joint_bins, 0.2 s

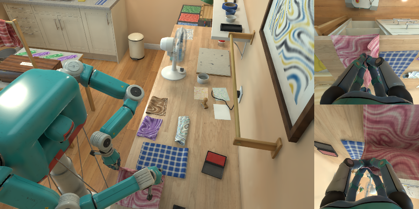R joints 52 6 -39 60 62 -67 -102, 529 61 1028, 9 60 -80, -81 51 29, 4, tips 0 -8 121, 6 0 120, 0 9 121, -7 0 121. L joints 66 22 -81 114 57 -94 63, 323 40 1030, 17 5 -98, -76 64 -10, 0, tips 0 4 124, 8 0 128, 0 -7 128, -6 0 127. Torso joints 650. Base. Camera 692 -466 2011, -21 69 -69, 96 29 -1

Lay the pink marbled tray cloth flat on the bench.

124 131 129 128 130 129 123 0 128 128 128 128 128 128 128 128 128 128 128 128 128 118 125 116 127 127 127 0 128 128 128 128 128 128 128 128 128 128 128 128 128 128 128 128
